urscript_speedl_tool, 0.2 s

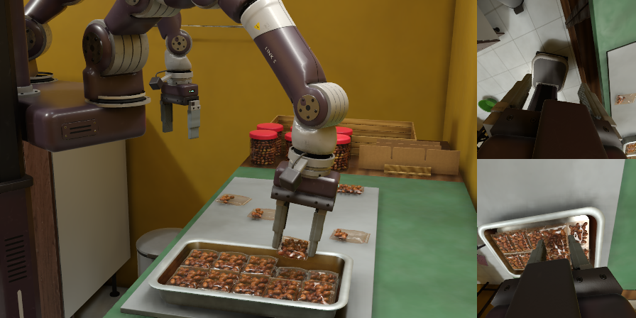R 92 372 877, -13 99 5, 96 14 -24, 46. L -148 329 1505, 0 100 0, 70 0 -71, 94. Base. Camera 1248, 0 26 97, 100 -1 0

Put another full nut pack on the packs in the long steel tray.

speedl(in_tool([-0.038, 0.005, 0.004, 0.04, 0.01, -0.02]), a=5) # right
rq_move(155) # right
speedl(in_tool([0.000, 0.000, 0.000, 0.00, 0.00, 0.00]), a=5) # left
rq_move(0) # left
set_base([0.000, 0.000, 0.00])
